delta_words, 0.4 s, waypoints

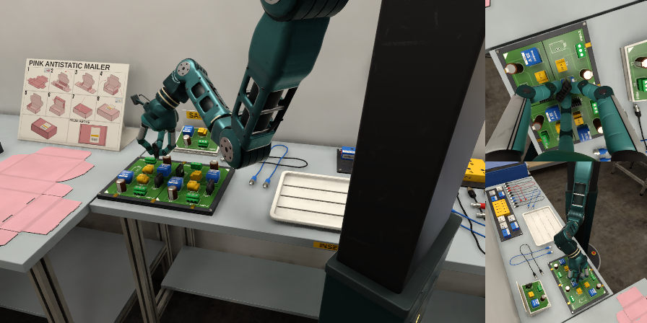R -244 435 855, -23 95 19, 86 11 50, 11, tips 0 -16 152, 11 6 151, -11 6 151. Base. Camera 534, 0 49 87, 100 1 0

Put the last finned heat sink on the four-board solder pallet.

R left 66 down 8 away 22 tipnear 14 cw 32 tipright 4 close 11t500513494i498493497m500493498 B500500500
